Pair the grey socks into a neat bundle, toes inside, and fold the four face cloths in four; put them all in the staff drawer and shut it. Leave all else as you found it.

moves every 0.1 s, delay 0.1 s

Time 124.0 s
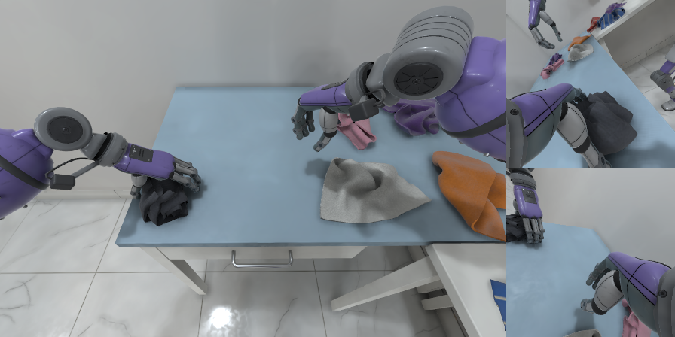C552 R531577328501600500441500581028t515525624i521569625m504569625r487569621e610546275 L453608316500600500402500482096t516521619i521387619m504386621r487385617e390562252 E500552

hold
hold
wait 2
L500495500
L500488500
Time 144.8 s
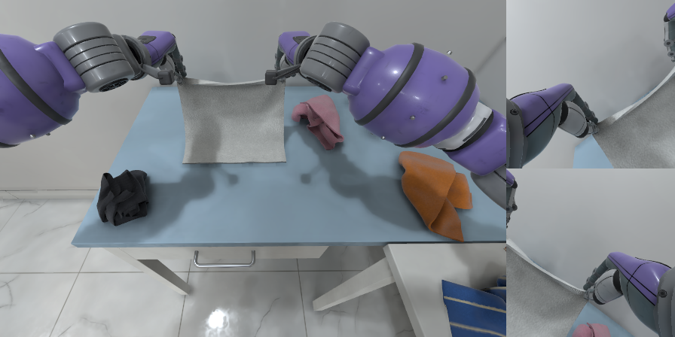C552 R519566372492587549487450586000t515542624i522555626m503551625r487547622e590555289 L459566371507587549489550414000t515463625i521448626m504449626r487453622e397541275 E500552

hold
hold
R500499500 L500500500
hold
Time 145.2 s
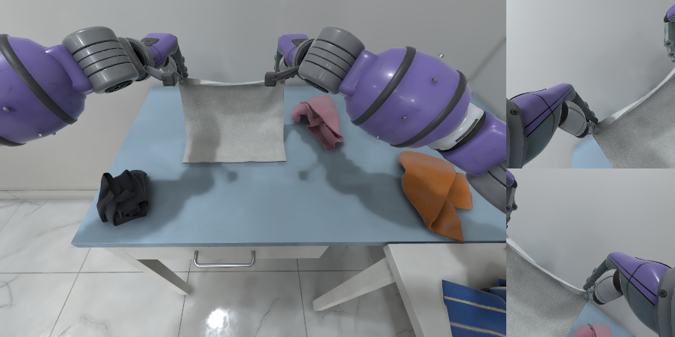C552 R519567373492587549487450586000t515542624i522555626m503551625r487547622e589555289 L459567372507587550490550414000t515463625i521448626m504449626r487453622e398542275 E500552

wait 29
R500502502 L500502502
R501505505499500500500 L500505505
R501508509 L500508508499500500500
R501511512499500499500 L500511511
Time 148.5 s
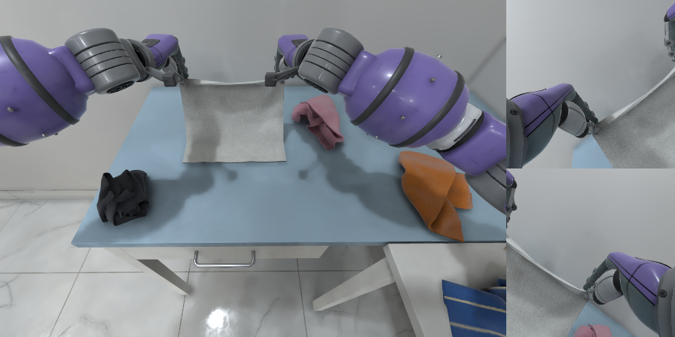C552 R519569374492587549487451586000t515542624i522555626m503551625r487547622e588555289 L459569373507587549489550414000t515463625i521448626m504449626r487453622e399543277 E500552

R501513513499499499500 L500514513498500501500
R501515514498499499500 L500515514
R501517514 L500516514499500500500
R500518514498500500500 L500518514498500500500
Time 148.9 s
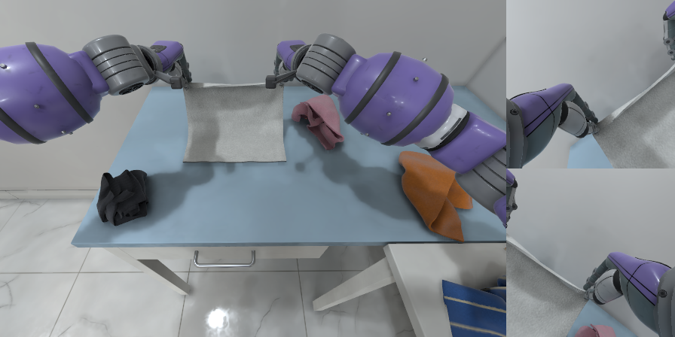C552 R519575380492588547486453587000t515542624i522555626m503551625r487547622e585557290 L459575379506588547489548413000t515463625i521448626m504449626r487453622e402545280 E500552

R500520514498500500500 L499520514497499501500
R500519512498500500500 L500519512
R501513505498500500500 L500513504498500500500
R500505496e502498500 L500504495
